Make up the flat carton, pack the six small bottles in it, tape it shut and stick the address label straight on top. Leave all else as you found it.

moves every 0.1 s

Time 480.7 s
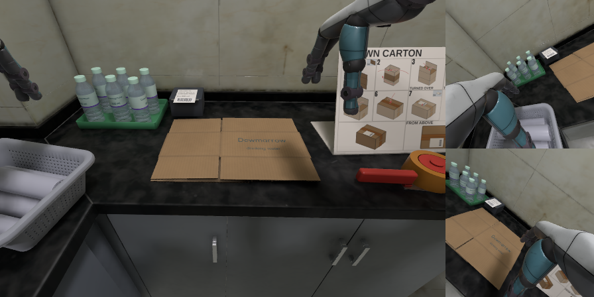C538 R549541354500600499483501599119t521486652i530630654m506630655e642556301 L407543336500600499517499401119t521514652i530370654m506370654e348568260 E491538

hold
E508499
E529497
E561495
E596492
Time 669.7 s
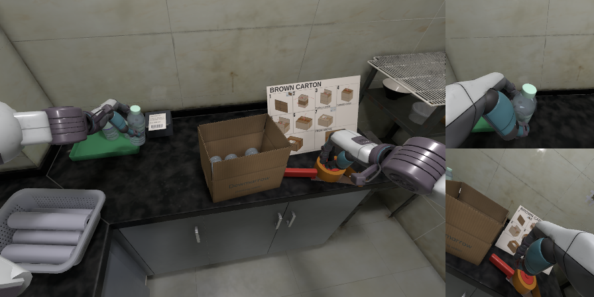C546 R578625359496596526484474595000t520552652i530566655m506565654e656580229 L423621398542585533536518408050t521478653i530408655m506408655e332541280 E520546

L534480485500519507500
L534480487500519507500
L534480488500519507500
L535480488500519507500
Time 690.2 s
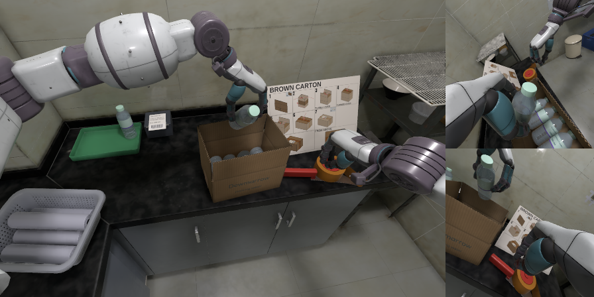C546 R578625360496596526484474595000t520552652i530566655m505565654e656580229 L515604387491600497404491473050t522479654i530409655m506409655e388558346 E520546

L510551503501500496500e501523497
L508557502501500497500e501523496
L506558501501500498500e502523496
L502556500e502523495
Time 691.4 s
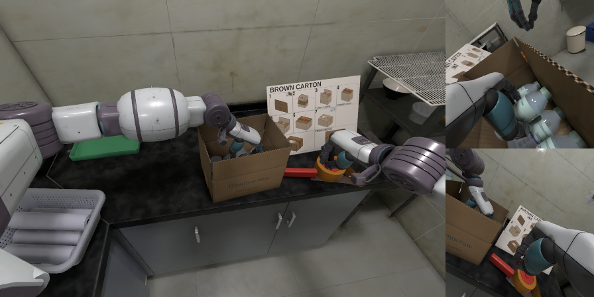C546 R578625359496596526484474595000t520552652i530566655m505565654e656580229 L519653388496600499404496473050t523480653i530409655m506409654e391578342 E520546

hold
L500499500
hold
hold
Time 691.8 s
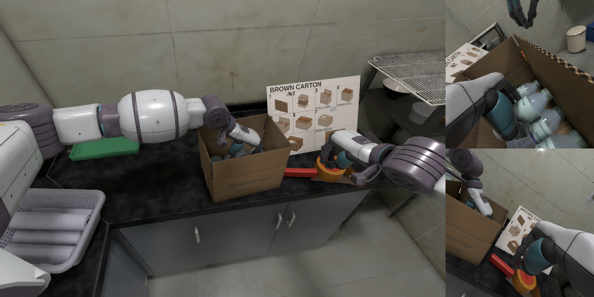C546 R578625359496596526484474595000t520552652i530566655m505565654e656580229 L519654388496600499404496473050t522480653i530409655m506409654e392579342 E520546

L500500500t499489499i500506499m501503499
Lt500498500i500501500m500501500
Lt500501500i500499500m500499500
hold
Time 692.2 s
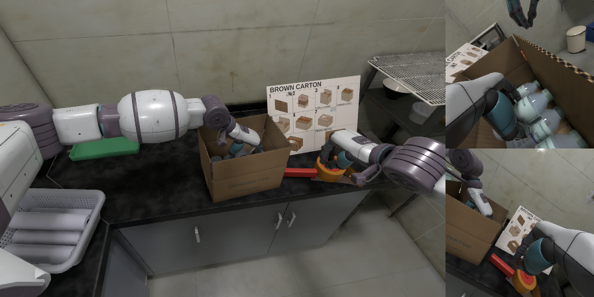C546 R578625359496596526484474595000t520552652i530566655m505565654e656580229 L518654388496600499404496473054t522482654i530408655m506409654e391579342 E520546

Li500499500m500498500
Lt500500499i500498500
Lt500503500i500496500m500496500
Lt500504500i500493500m500493500
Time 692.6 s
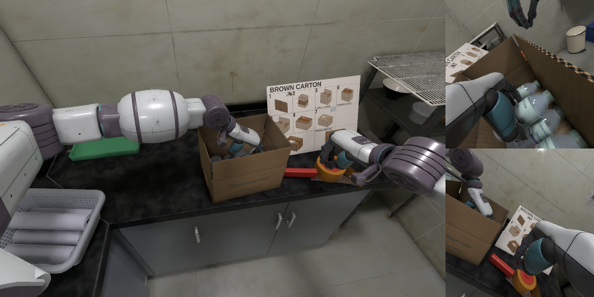C546 R578625359496596526484474595000t520552652i530566655m505565654e656580229 L518654388496600499404496473058t522484653i530406655m506407654e391579342 E520546

Li500495500m500494500
Lt499501500
Lt499499500
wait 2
Lt500499500
Lt500498500
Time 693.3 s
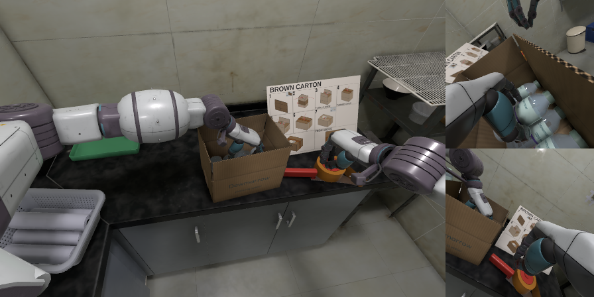C546 R578625359496596526484474595000t520552652i530566655m505565654e656580229 L518654388496600499404496473065t521486653i530401655m506401654e392579342 E520546

L500493500
L500484500
L500468501
L500455500
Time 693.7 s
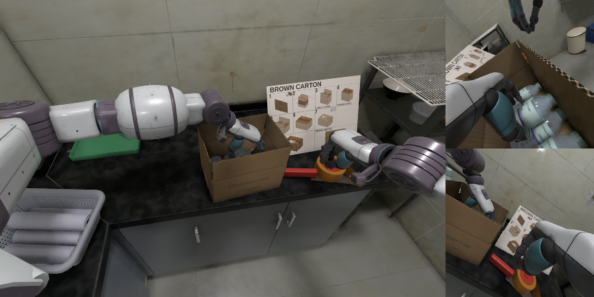C546 R578625359496596526484474595000t520552652i530566655m505565654e656580229 L518650388496600499404496473063t522484653i530401655m506401654e391577342 E520546

L499445499t500499500e494476504
L497441499e493474503
L495442499500500499500e491475502
L493444499500499498500
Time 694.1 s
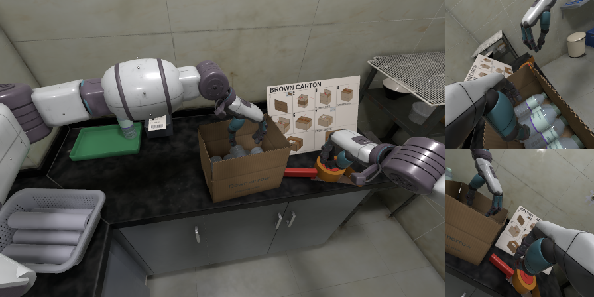C546 R578625360496596526484474595000t520552652i530566655m505565654e656580229 L518626388497600499404497473063t522484653i530401655m506401654e388567344 E520546

L486454502499496497500
L478463507499492496500
L469477512499487494500
L463486515499483493500
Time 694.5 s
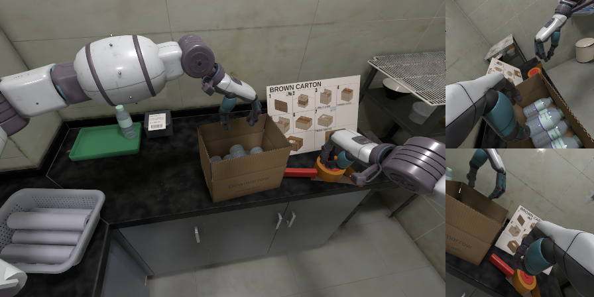C546 R578625359496596526484474595000t520552652i530566655m505565654e656580229 L511611389501600499406501466063t522484653i530401655m506401654e379562339 E520546

L459491516499482492500e463492473
L459493516499482492500e464490472
L459495515499481492500
L459498515499481492500
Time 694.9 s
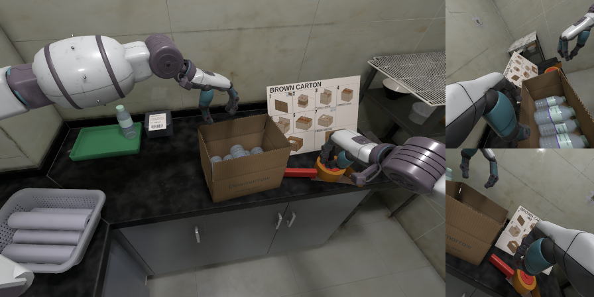C546 R578625360496596526484474595000t520552652i530566655m505565654e656580229 L494607397514599500420511441063t522484653i530401655m506401654e365559329 E520546

L459500514499481492500
L459503515499481492500
L459507514499481492500
L459509513499482492500
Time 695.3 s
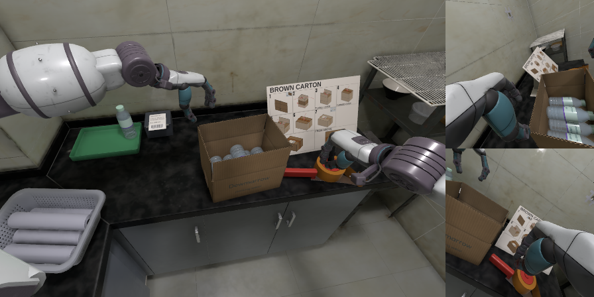C546 R578625360496596526484474595000t520552652i530566655m505565654e656580229 L478608403525597503440518422063t522484653i530401655m506401654e353557317 E520546

L459509512499482493500
L459510512500481493500
L460510512500481492500
L459511512499481492500
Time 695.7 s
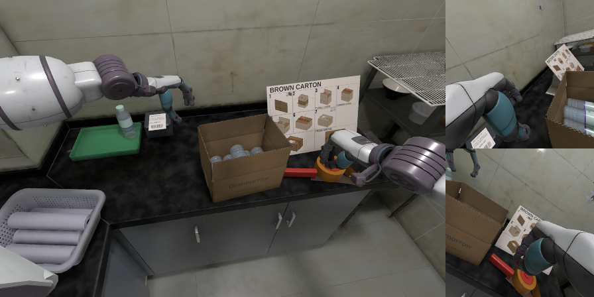C546 R578625360496596526484474595000t520552652i530566655m506565654e656580229 L462612408533594510464522409063t522484653i530401655m506401654e345554307 E520546

L459510512499481492500
L459510511499481493500
L459510510499481493500
L459510510499481493500
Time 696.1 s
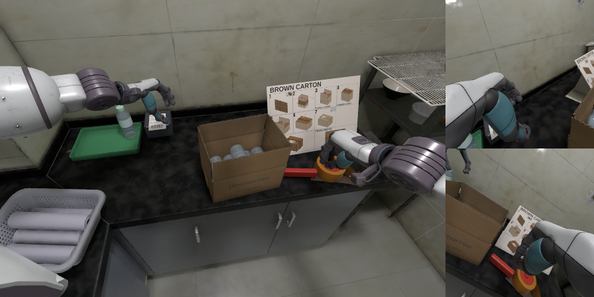C546 R578625360496596526484474595000t520552652i530566655m505565654e656580229 L446615412540590518492523403063t522484653i530401655m506401654e340550299 E520546

L459511510500481492500
L459510510500481492500
L460510509499481492500
L460510509499481492500
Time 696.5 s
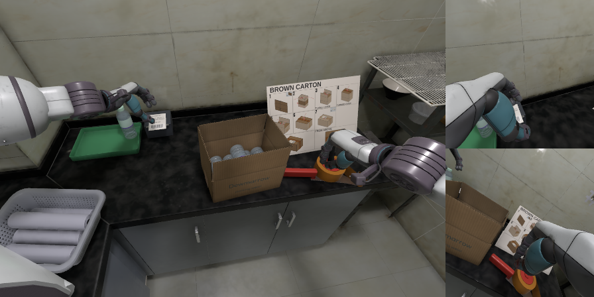C546 R578625360496596526484474595000t520552652i530566655m505565654e656580229 L432619416543586527516522404063t522484653i530401655m506401654e337547293 E520546

L460511508499481493500
L459510508499481493500
L459510508499481493500
L459510507499481492500
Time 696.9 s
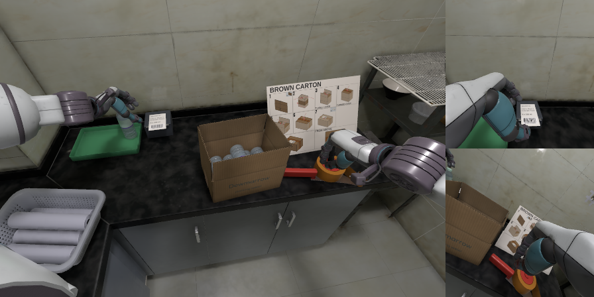C546 R578625360496596526484474595000t520552652i530566655m505565654e656580229 L413623420544581538545517413063t522484653i530401655m506401654e336544290 E520546

L459511507499481492500
L459511507499481493500
L460512507499481493500
L460513507499481493500
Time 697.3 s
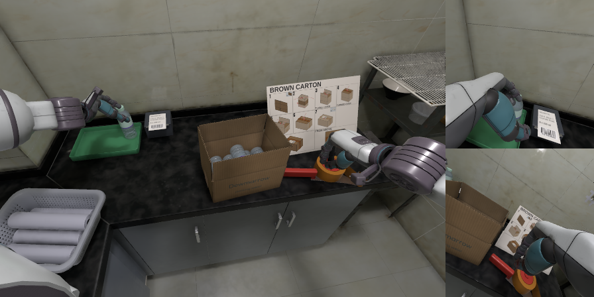C546 R578625360496596526484474595000t520552652i530566655m505565654e656580229 L397627423541577549568510427063t522484653i530401655m506401654e335543289 E520546

L461517506499481493500
L462521507499482493500
L472526512499485494500
L485530518499489496500
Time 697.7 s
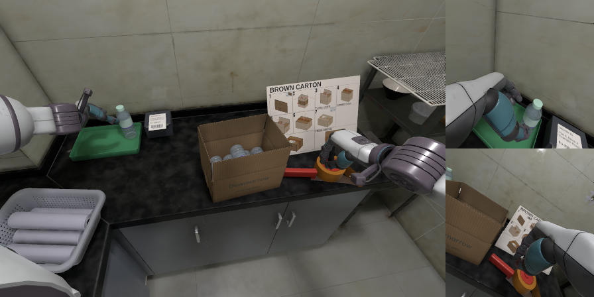C546 R578625360496596526484474595000t520552652i530566655m505565654e656580229 L382634427536574557584501445063t522484653i530401655m506401654e336546291 E520546

L499529519500494498500
L506524517500497500500e511519519
L507514511
hold
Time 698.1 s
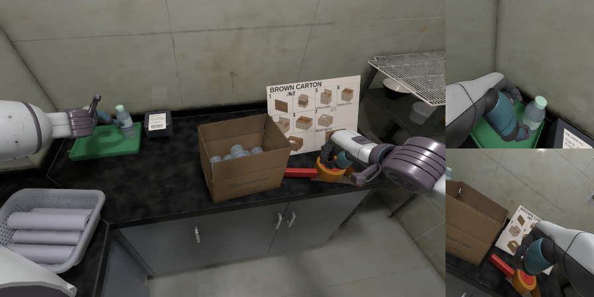C546 R578625359496597526484474595000t520552652i530566655m506565654e656580229 L382644433535573559587499450063t522484653i530401655m506401654e340553297 E520546

hold
hold
L500501500
hold
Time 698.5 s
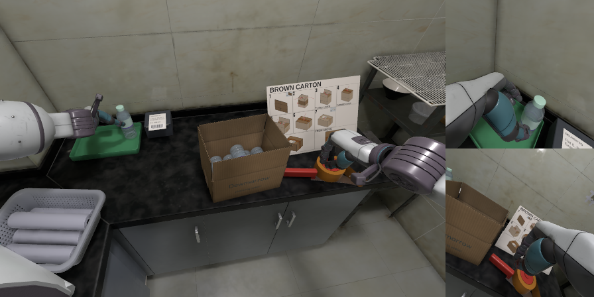C546 R578625360496596526484474595000t520552652i530566655m505565654e656580229 L382644434534573559587500450063t522484653i530401655m506401654e340554298 E520546

hold
L500500501
hold
hold
L504509507i500499500m500499500
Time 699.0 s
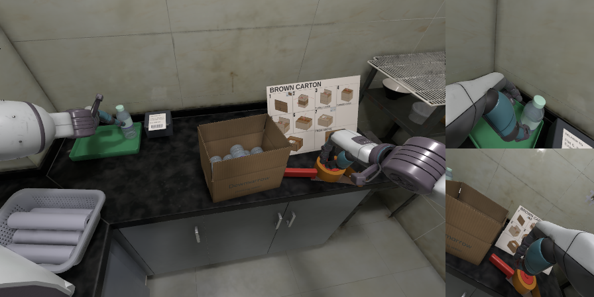C546 R578625359496596526484474595000t520552652i530566655m505565654e656580229 L382644434534573559587500450063t522484653i530401655m506401654e340554298 E520546

L509518514t500504500i500495500m500496500
L512525519t500506500i500494500m500494500
L511523519
L509518515t500503500
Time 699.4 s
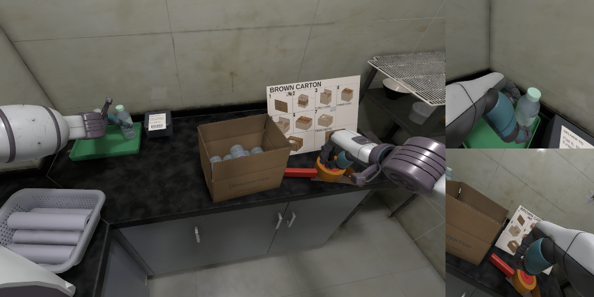C546 R578625359496596526484474595000t520552652i530566655m505565654e656580229 L386652440534573559587499450073t521488653i530396655m506395654e345561304 E520546

L506511509
L503504504
hold
hold
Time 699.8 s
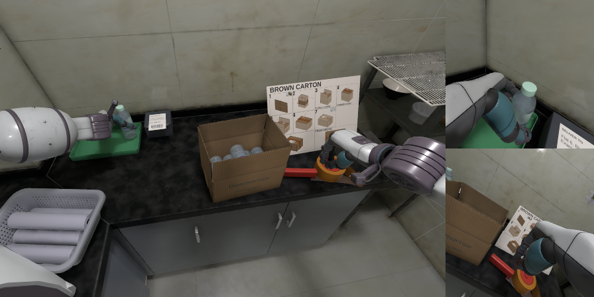C546 R578625360496596526484474595000t520552652i530566655m505565654e656580229 L388655443534573559587500450074t521489653i530395655m506395654e347564307 E520546

hold
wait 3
L499499499
hold
hold
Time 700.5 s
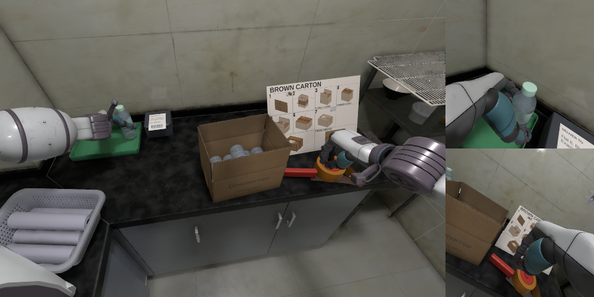C546 R578625359496596526484474595000t520552652i530566655m505565654e656580229 L388655442534573559587500450074t521489653i530395655m506395654e347564307 E520546

hold
Lt500498500i500502500m500502500
Lt500495500i500505500m500505500
Lt500495500
Lt500495500i500505500m500505500
Lt500496500i500505500m500505500
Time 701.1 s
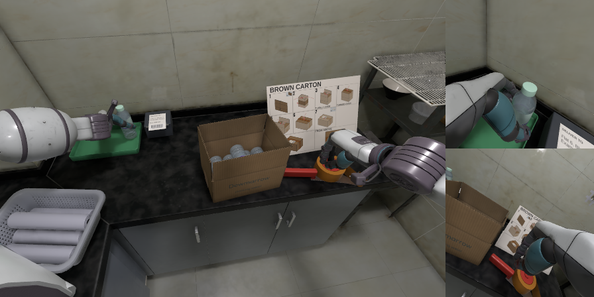C546 R578625359496596526484474595000t520552652i530566655m506565654e656580229 L388655442534573559587500450065t522485653i530400655m506400654e347564307 E520546

Lt500496500i500505500m500505500
Lt500496500i500505500m500505500
Lt500496500i500505500m500505500
Lt500496500i500505500m500505500
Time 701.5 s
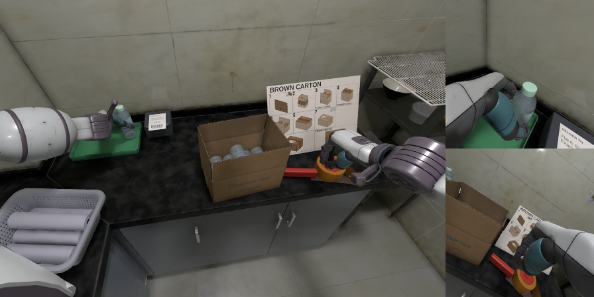C546 R578625359496596526484474595000t520552652i530566655m505565654e656580229 L388655442534573559587500450054t522480653i530406655m506406654e347564307 E520546

Lt500496500i500501500m500505500
Lt500501500m500501500
Lt500495499i500504499m500501499
Lt500489499i500508499m500502499
Lt501485498i500510499m500504499
hold
Lt501485498i499511498m500506499
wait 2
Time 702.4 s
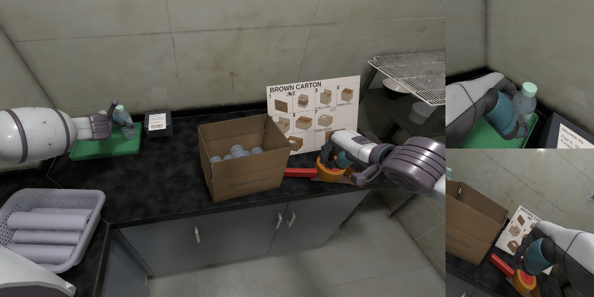C546 R578625359496596526484474595000t520552652i530566655m505565654e656580229 L388655443534573559587500450049t521478653i530408655m505409654e347564307 E520546

L500491500
L501480499
L503466497500502501500
L506458492500505502500
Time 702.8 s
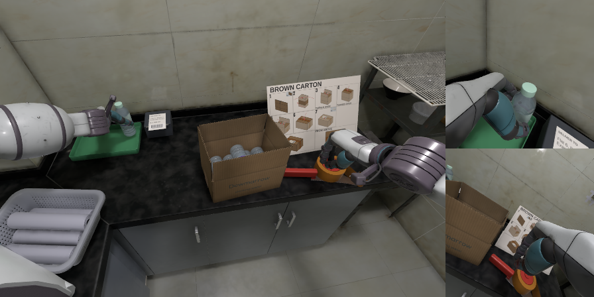C546 R578625359496596526484474595000t520552652i530566655m505565654e656580229 L388649442534573559586500450049t521478653i529408655m505409654e346561305 E520546

L513462484500509504500
L521470477500514506500
L527478473500517507500
L528479473500519507500
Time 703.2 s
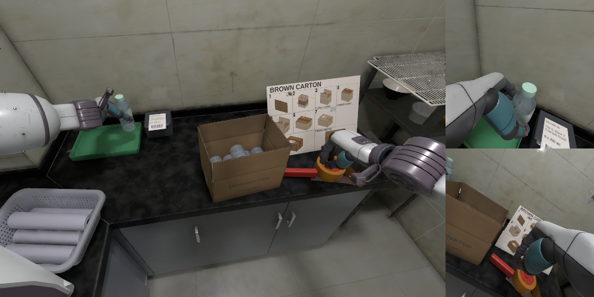C546 R578625359496596526484474595000t520552652i530566655m506565654e656580229 L394637436537576554579505439049t521478653i529408655m505409654e341553299 E520546

L530481474500519507500
L531480475500519507500
L532480475500519507500
L530480475500519507500
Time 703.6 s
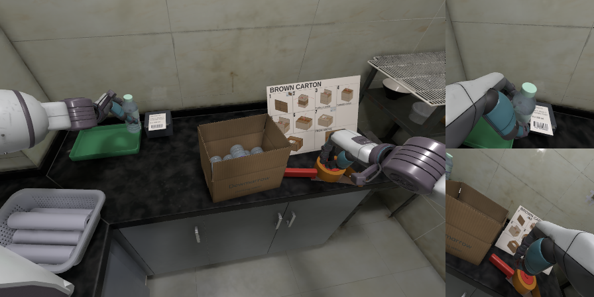C546 R578625359496596526484474595000t520552652i530566655m505565654e656580229 L407630425541580544560512421049t521478653i529409655m505409654e337547293 E520546

L531480475500519507500
L531480476500519508500
L533480478500519508500
L534480480500520507500
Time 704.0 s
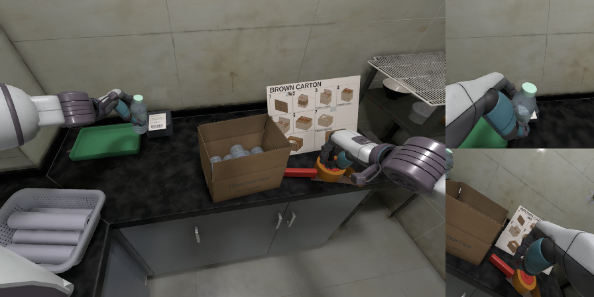C546 R578625359496596526484474595000t520552652i530566655m505565654e656580229 L419623415542585533536518409049t521478653i529409655m505409654e336543290 E520546

L534479481500519507500
L534479482500519507500
L535480482500519507500
L536480482500519507500
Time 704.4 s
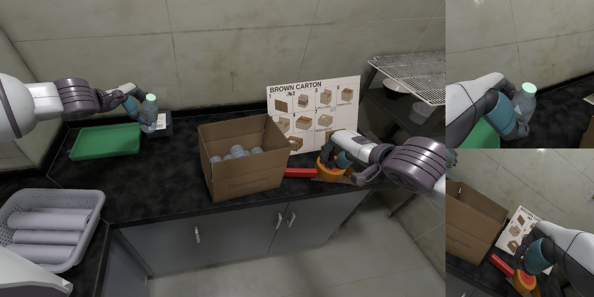C546 R578625359496596526484474595000t520552652i530566655m505565654e656580229 L435614406539590521506520402049t521478653i529409655m505409654e336542290 E520546

L536480483500519507500
L536480484499519508500
L537480486499519508500
L538480487500519507500
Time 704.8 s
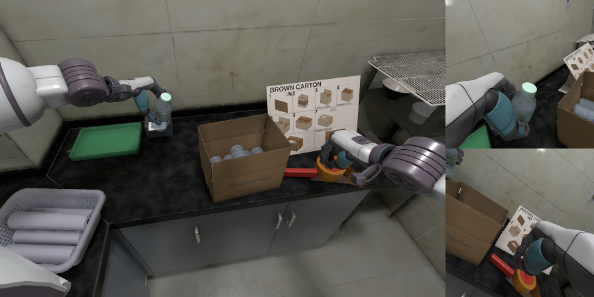C546 R578625359496596526484474595000t520552652i530566655m505565654e656580229 L447608400534593512482519404049t521478653i529409655m505409654e338545294 E520546

L538481488500519507500e512510522
L539480489500519507500e514509525
L540479489500519508500
L539481488500518508500
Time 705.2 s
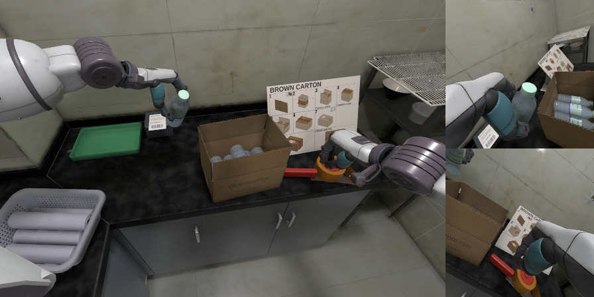C546 R578625360496596526484474595000t520552652i530566655m505565654e656580229 L464600394525597504453516413049t521478653i529409655m505409654e343550304 E520546

L539483489500518508500
L540484491500518507500
L541486493499519507500
L541489494499519508500e533509539
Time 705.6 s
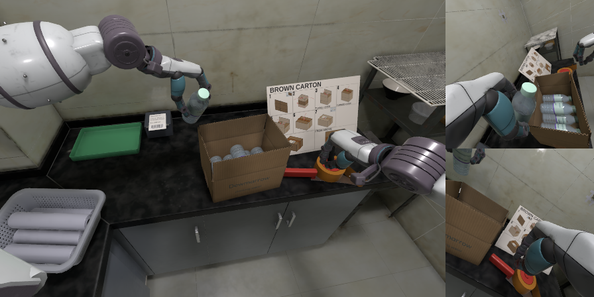C546 R578625360496596526484474595000t520552652i530566655m505565654e656580229 L479594390515599499431509428049t521478653i529409655m505409654e353555317 E520546

L542494494500519508500e536507539
L543498495500518508500
L544501495500518507500
L543503496500518507500
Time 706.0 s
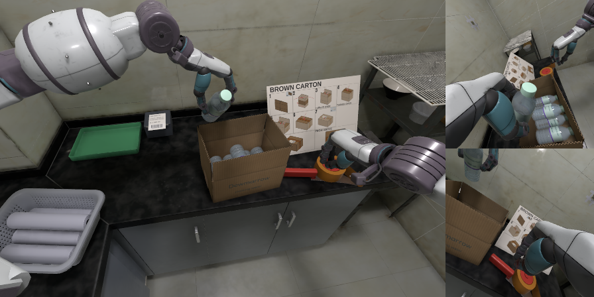C546 R578625359496596526484474595000t520552652i530566655m506565654e656580229 L496593388503600496414501448049t521478653i529409655m505409654e368558332 E520546

L543509497500518508500
L541511498500517507500
L533511499500513506500
L523509499501509504500e525501514
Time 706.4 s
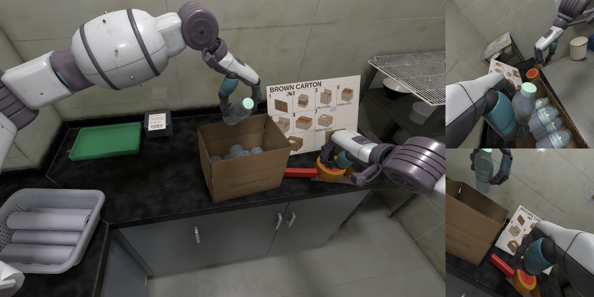C546 R578625359496597526484474595000t520552652i530566655m505565654e656580229 L510597387493600496406492468049t521478653i529409655m505409654e386561344 E520546

L511504499501505502500
L503500499
hold
hold
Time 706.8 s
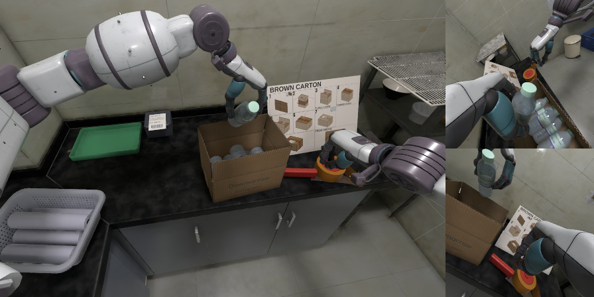C546 R578625359496596526484474595000t520552652i530566655m505565654e656580229 L514599387490599497404490473049t521478653i529409655m505409654e389561346 E520546

hold
L494508498499500503500
L486518496498500507500
L476530493497500511500
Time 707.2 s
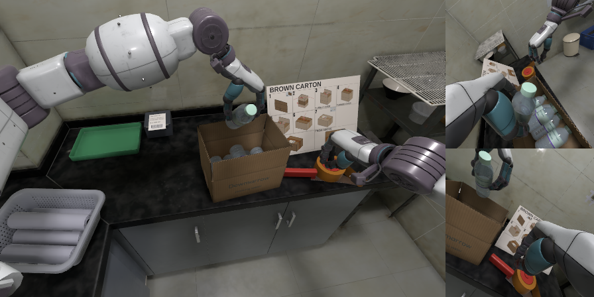C546 R578625359496596526484474595000t520552652i530566655m505565654e656580229 L511602386486599496405486474049t521478653i529409655m505409654e388562345 E520546

L471536492497500513500
L471542492496500513500
L476544493497500512500e497507497
L486548496498500508500e499510497
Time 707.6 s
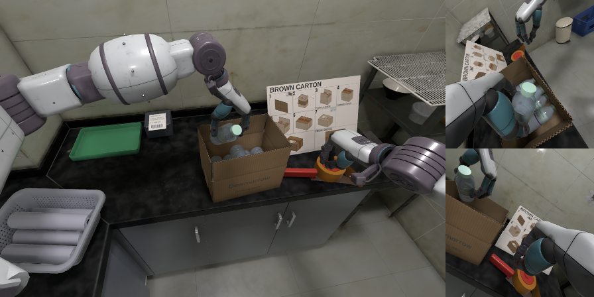C546 R578625359496596526484474595000t520552652i530566655m505565654e656580229 L500618383470595491408469475049t521478653i529408655m505409654e387565344 E520546

L494550498e501515497
L499549499e502518496
L500544499e502517497
L501534500
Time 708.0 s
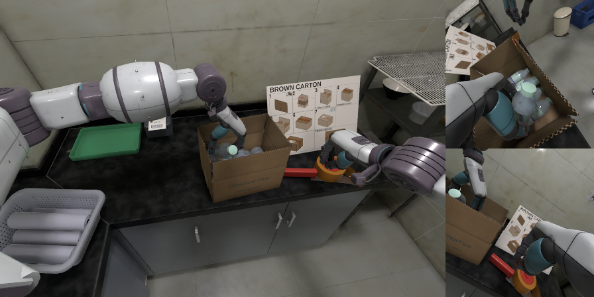C546 R578625359496596526484474595000t520552652i530566655m505565654e656580229 L498637382467594490410465475049t521478653i529408655m505409654e387571342 E520546

L500529499
L501523500
L500525500
L500524500
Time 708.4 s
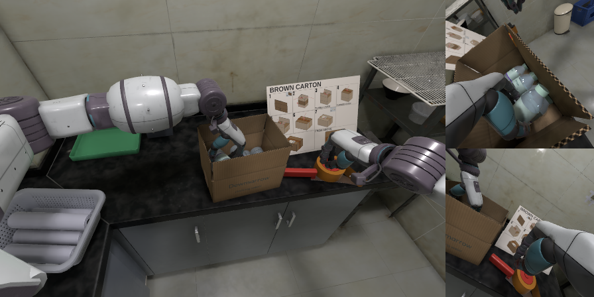C546 R578625359496596526484474595000t520552652i530566655m505565654e656580229 L498648383467594491410465475049t523479654i529409655m505410654e388575342 E520546

L500517501
L500513500t498482497i500508499m500499500
Lt499482497i500508498m500501500
hold
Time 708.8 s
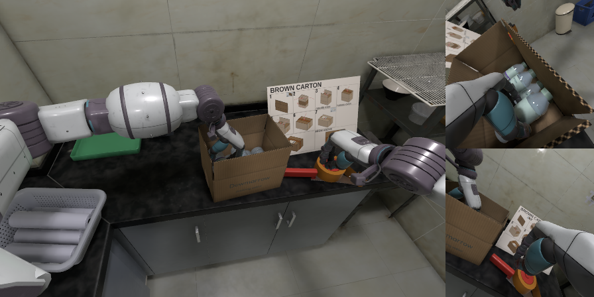C546 R578625360496596526484474595000t520552652i530566655m505565654e656581230 L498651383469595493409469474049t524482654i529411655m505414653e387577341 E520546

hold
hold
L501500502500500500500
hold
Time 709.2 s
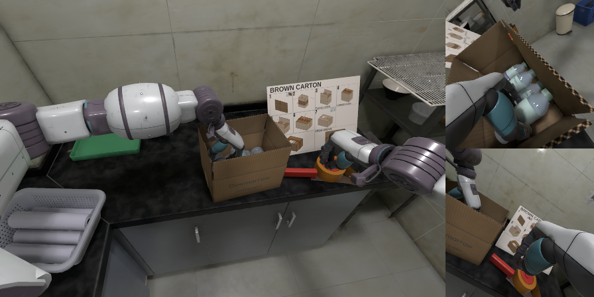C546 R578625359496596526484474595000t520552652i530566655m505565654e656580230 L498651383471595494408470474049t524483654i529412654m505415653e386577340 E520546

L502500502
hold
hold
hold
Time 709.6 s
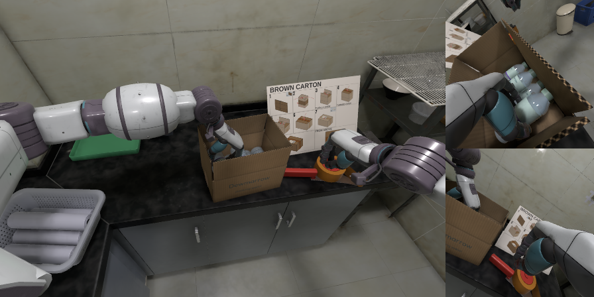C546 R578625359496596526484474595000t520552652i530566655m505565654e656580229 L498651383471595494408470474050t524482654i529411654m506414654e385577340 E520546

L501500501500500500500
hold
hold
hold
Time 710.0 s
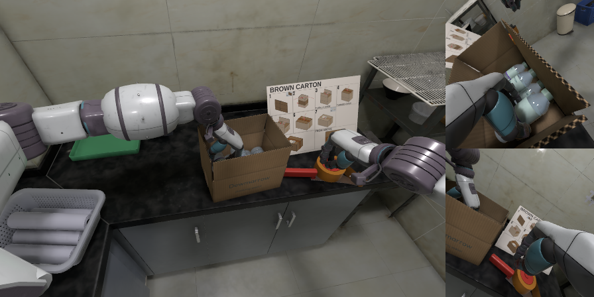C546 R578625359496596526484474595000t520552652i530566655m505565654e656580229 L497651383471596495408471473050t524482653i529411654m505413654e385577339 E520546

L501499500500500500500
hold
hold
Lt500483498i500509499m501503499
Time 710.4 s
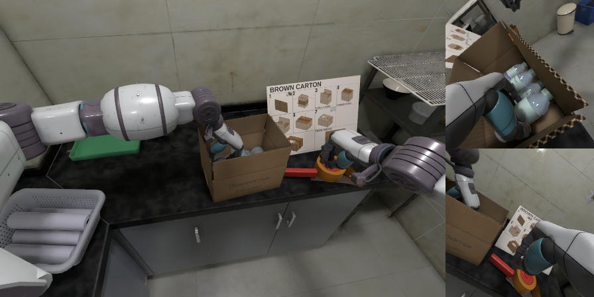C546 R578625359496596526484474595000t520552652i530566655m506565654e656580229 L497651382471596495408471473050t523481653i529410654m505412654e384577339 E520546

hold
L501500501t500492499i500505499m500502499
Lt500501500i500500499m499500500
hold
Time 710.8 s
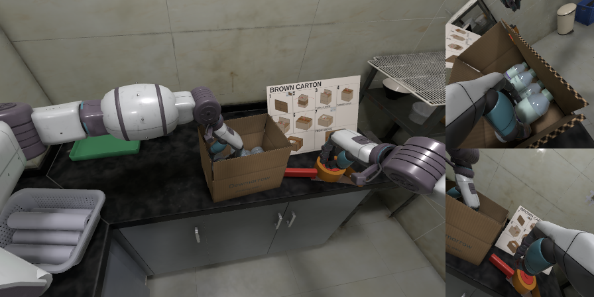C546 R578625359496596526484474595000t520552652i530566655m505565654e656580229 L497651383471596495408471473051t523482654i529410654m505412654e384577339 E520546

Lt500501500i500499500m500499500
Li500498500m500498500
Lt500501500m500497500
Lt500504499i500495500m500492500
